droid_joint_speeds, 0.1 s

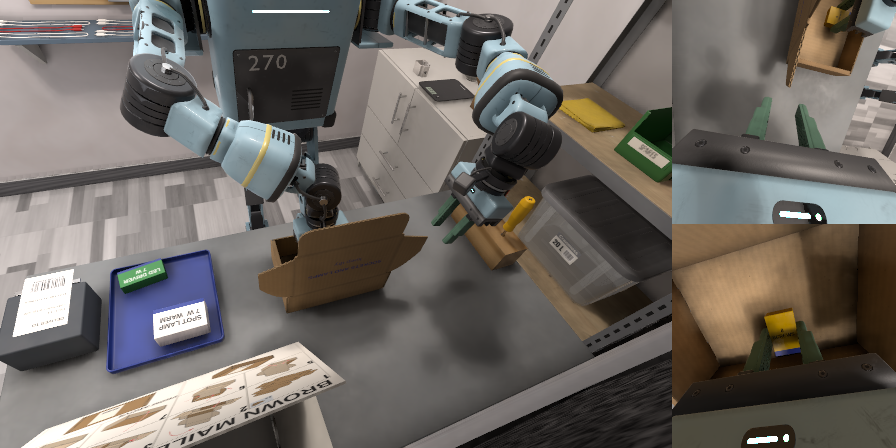R joints 101 10 -117 80 85 -60 74, 507 -34 20, 14 1 -99, -2 -100 -1, 33. L joints 109 21 -103 51 116 -80 -64, 616 167 201, -2 -27 -96, -100 2 2, 34. Torso joints 500. Base. Camera 904 -222 673, -57 31 -76, 34 93 12

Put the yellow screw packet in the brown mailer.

[0.00, 0.00, 0.00, 0.01, -0.01, 0.00, 0.01, 0.60, 0.01, 0.01, 0.00, 0.02, 0.00, 0.00, 0.01, 0.70, 0.000, 0.000, 0.000, 0.00]
